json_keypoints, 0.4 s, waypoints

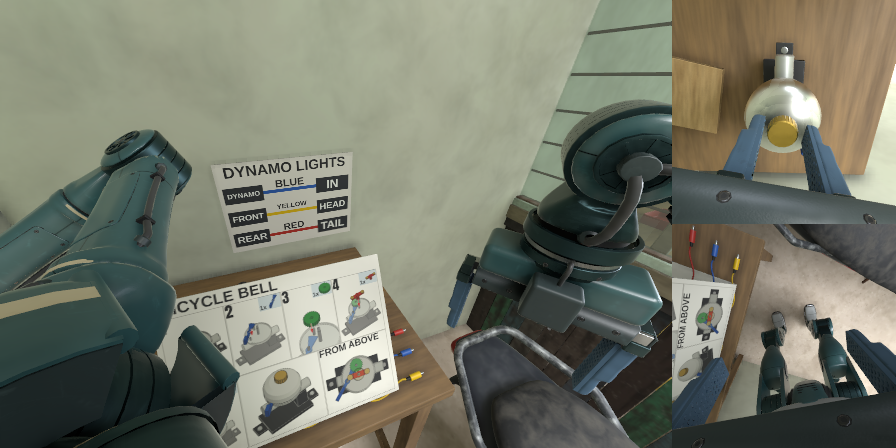R 352 6 337, 0 0 -100, 0 -100 0, 110. L -48 558 133, 0 0 -100, -69 -72 0, 36. Base. Camera 100 55 589, 68 53 -51, 62 -79 0
{"right": {"points": [352.2, 6.0, 456.6, 352.2, 71.0, 336.6, 352.2, -59.0, 336.6]}, "left": {"points": [-47.7, 557.4, 253.5, -67.4, 537.5, 133.5, -28.7, 577.7, 133.4]}, "base": [0.0, 0.0, 0.000]}

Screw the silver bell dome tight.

{"left": {"points": [-47.7, 557.5, 253.5, -54.9, 550.4, 133.5, -41.1, 564.9, 133.5]}, "base": [0.0, 0.1, 0.000]}
